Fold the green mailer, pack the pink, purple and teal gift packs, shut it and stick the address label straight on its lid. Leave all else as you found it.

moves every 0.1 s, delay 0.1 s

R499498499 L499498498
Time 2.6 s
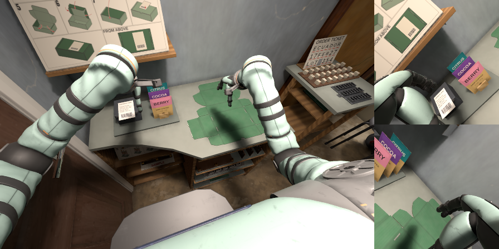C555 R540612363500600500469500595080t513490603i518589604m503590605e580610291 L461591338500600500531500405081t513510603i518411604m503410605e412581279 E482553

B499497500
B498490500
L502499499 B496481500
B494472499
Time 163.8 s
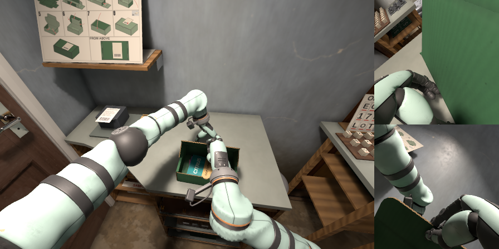C542 R516590326490558581512420559000t513534604i518543606m501543605e580618253 L515625355469594489405470507052t513493605i518428605m503428605e465568306 E508534

hold
R499499498501500499500
R499501496505500499500
R499505494510500498500
R498509491517500496500
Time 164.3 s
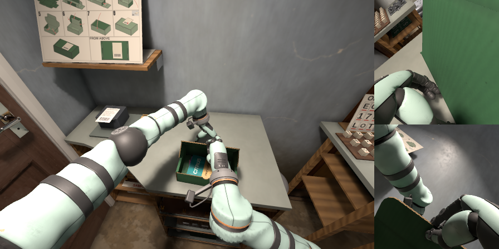C542 R516590326490555583512418556000t513534604i518543606m501543605e581618253 L515625355469594489405470507052t513493605i518428605m503428605e465568306 E508534

R497512488522500495500e516498493
R498514490525500495500e514497496
R498514493526500495500e509497499
R498515496525500494500
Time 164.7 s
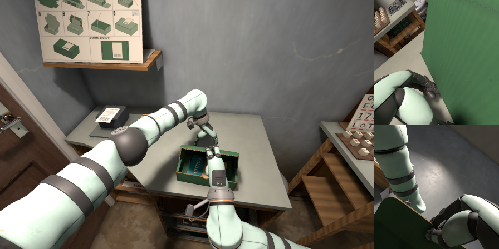C542 R516594323493533594507406533000t513534604i518544606m501543605e587618250 L515625355469594489405470507052t513493605i518428605m503428605e465568307 E508534

R499516499523500495500t503530483i497475487
R500517502518499496500
R500519506512499497500
R501518510507500498500t503529484i497474486m503487493
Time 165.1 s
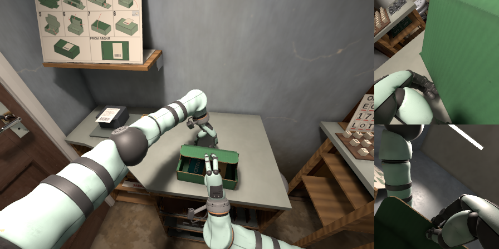C542 R515600321494495600500400495000t513535604i518544606m501544605e587618250 L515625356469594489405470507053t511493605i516427605m503428605e465568307 E508534

R501515511 Lt503501500i502502501
R501511510 Li503502501
R501507509t502525488i498483492m500490495 Lt504501499i503502500
R500507507497500500500t501510497i499495498m499496498
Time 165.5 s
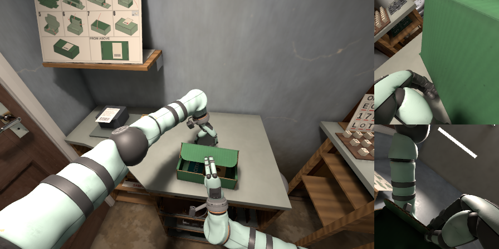C542 R516606324493488599498401488000t512533605i518542605m505545606e584618251 L515625356469594489405470507053t510493605i515428606m503428605e465568307 E508534

R500509506496500501500t501500500i500501500m499499500 Lt503497500i503501500m500501500
R500512506494500501500t501499500i500501500m500499499 Lt503492500i502505500m500503499
R500513506493500501500t501500499i500500499m500497498
R499514505491500502500t501501499i500500499m500496498 Lt502495500i502504500m500501500
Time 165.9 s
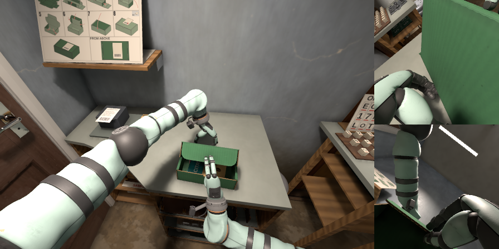C542 R516609325494491599498400491008t512529605i518546607m504552608e583619250 L515625356469594489405470507052t511493604i516428605m503429605e465568307 E508534

R499513504490500502500t501499498i500506499m500496497 L498499497500500499500t502499500
R499509504491500502500t501492499i500512500m500502497 Li501501500m500499500
R499505502492500502500i500512500m500505497 Lt501502501m500499500
R498500494490500502500t500494500m499506498e505499497 Lt501502501
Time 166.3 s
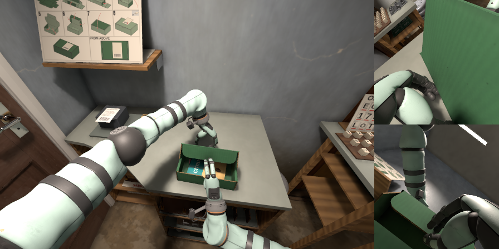C542 R516615326494503600501400503013t512527604i518550605m504554606e582620248 L515625356470595489405470507047t512489604i517429605m503430605e464569307 E508534

R497495488489499502500i500503500e509498498 Li501500500
R498495491492499502500e510489514 L499499497t501502500m500499500
Rm500500501e509478534
Re506471543
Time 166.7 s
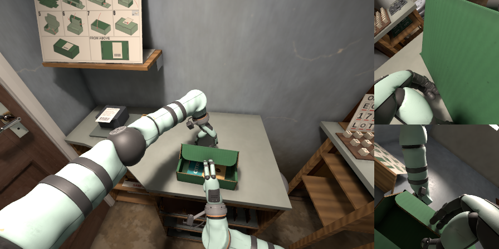C542 R515615323493516598504401516025t513521604i518558605m503560604e586618250 L515625355470595489405470507049t512491605i517429605m503429605e463569307 E508534

Re501470543
Rm500498501e496469541
Re492470537
Re488471533
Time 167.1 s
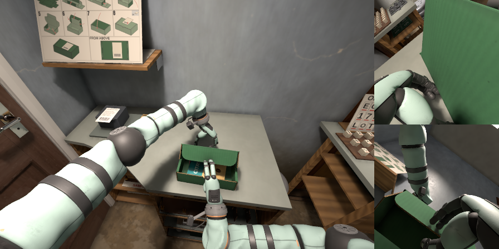C542 R515615323493516598504401516026t512521604i518558605m503560605e587606267 L515625355470595489405470507050t512492604i517429605m503429605e463569306 E508534

R499495496496501500500t500495501i500505500m501504501e490473527
R497486486484501503500t500489501i500511500m501511501e501480515 Lt500501500
R495477478474500505500t500485500i500515500m501518500e510488504
R494470477470500506500m500517499e511494499
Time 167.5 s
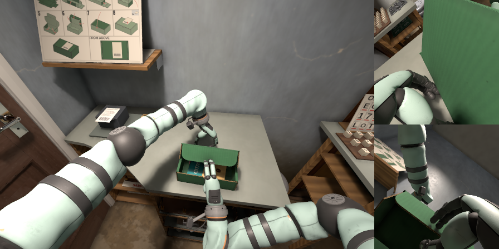C542 R515613320493527596506404527034t512516605i518562605m504563606e584595277 L516625355470595489405470507051t512492604i517429605m503429605e463569306 E508534

R496469483469501506500m500507499e507499497 Lt500501500i500499500
R498473495469502504500m499499500e503500499
R501478509469502501500e498499502
R503482519469502499500m500497500e494497505 Li501499500
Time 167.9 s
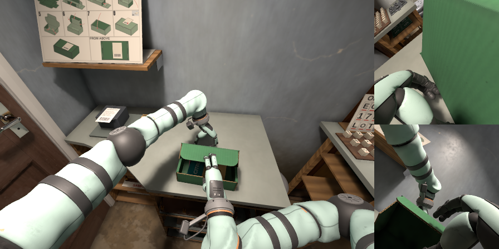C542 R513603314491567573513428568057t512505604i518573605m504577605e587594277 L515625355470595489405470507052t512493604i517429605m503429605e463569307 E508534

R504484525469503499500e488495509
R504485527469503499500e482492512
R504486527469503498500e480485516
R504487527469503498500e488465523 L499498498
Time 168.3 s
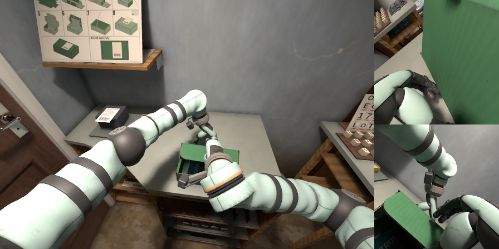C542 R515597323494594533516468593056t512505604i518574605m504574605e582592280 L515625355470595489405470507052t512493604i518428605m503429605e463569306 E508534

R504488524471502499500e498450525
R504489518478502499500e500457518
R503492511487502500500e497475510
R501495504494501500500
